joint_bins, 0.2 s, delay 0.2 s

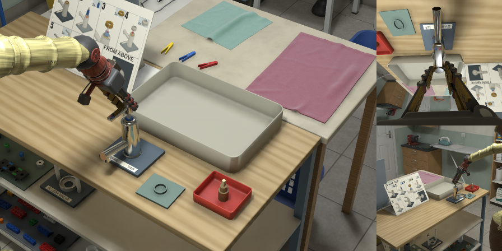R joints -16 -8 24 103 -5 32 9, 600 151 206, 48 9 -87, -18 98 0, 33. Torso joints 75. Camera -201 -964 1299, 51 55 -66, 73 -69 -1

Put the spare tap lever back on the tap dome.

129 128 128 129 131 128 125 0 128
